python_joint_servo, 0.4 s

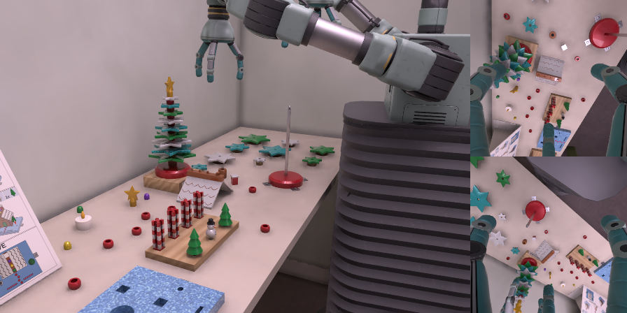R joints 130 10 -80 101 -89 120 146, 313 23 429, 0 0 -100, 0 100 0, 142, tips 0 -82 147, 71 41 147, -71 41 147. L joints 109 12 -85 64 -128 132 -138, 576 69 337, 4 1 -100, -81 -59 -4, 122, tips 0 69 147, 60 -34 147, -60 -34 147. Torso joints 331. Base. Camera 198 1144 455, 27 -91 -30, -96 -29 1
right.servo_j([2.264, 0.175, -1.396, 1.755, -1.554, 2.094, 2.548])
right.gripper.move(0.142)
right.move_thumb(0.000, -0.082, 0.147)
right.move_index(0.071, 0.041, 0.147)
right.move_middle(-0.071, 0.041, 0.147)
left.servo_j([1.899, 0.217, -1.486, 1.124, -2.229, 2.308, -2.415])
left.gripper.move(0.122)
left.move_thumb(0.000, 0.069, 0.147)
left.move_index(0.060, -0.034, 0.147)
left.move_middle(-0.060, -0.034, 0.147)
torso.move(0.331)
base.move(0.000, 0.000, 0.000)

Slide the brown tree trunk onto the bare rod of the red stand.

right.servo_j([2.267, 0.175, -1.396, 1.753, -1.553, 2.096, 2.545])
left.servo_j([1.655, 0.246, -1.479, 1.516, -2.443, 2.023, -2.188])
left.gripper.move(0.094)
left.move_thumb(0.000, 0.060, 0.147)
left.move_index(0.044, -0.026, 0.147)
left.move_middle(-0.044, -0.026, 0.147)
torso.move(0.330)
